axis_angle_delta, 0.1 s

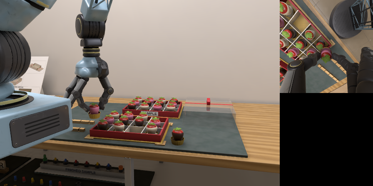R 427 59 126, -1 1 -100, -90 43 1, 31, tips 0 -29 176, 30 113 167, 0 26 178, -30 103 172. Camera -206 -567 353, 81 54 -21, 55 -83 -2

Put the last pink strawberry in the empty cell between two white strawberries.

position: 2.1 -4.7 0.2; rotation: -0.76 -0.65 0.00 1.0; gripper: 1.6; thumb: 0.0 0.5 -0.1; index: 0.0 0.0 0.0; middle: 0.0 -0.8 -0.2; ring: 0.0 0.0 0.0
